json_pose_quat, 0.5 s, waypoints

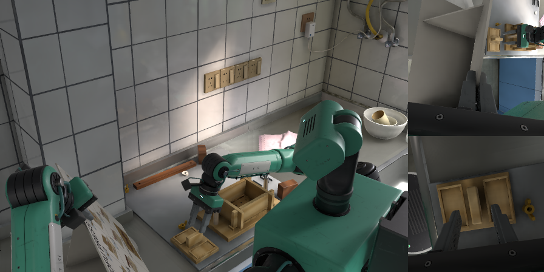R 501 -74 89, 6 35 -93, 99 -17 0, 42. L 441 365 430, 24 -57 -78, -31 -81 50, 3. Base. Camera -224 778 1048, 55 -67 -49, -77 -64 1
{"right": {"position": [0.501, -0.074, 0.089], "rotation": [0.117, -0.752, -0.633, -0.141], "gripper": 0.042}, "left": {"position": [0.441, 0.365, 0.430], "rotation": [0.286, 0.937, -0.118, 0.162], "gripper": 0.003}, "base": [0.000, 0.000, 0.000]}

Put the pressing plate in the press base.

{"right": {"position": [0.502, -0.061, 0.052], "rotation": [0.121, -0.752, -0.632, -0.139]}, "left": {"position": [0.441, 0.365, 0.431], "rotation": [0.288, 0.936, -0.117, 0.162], "gripper": 0.000}}
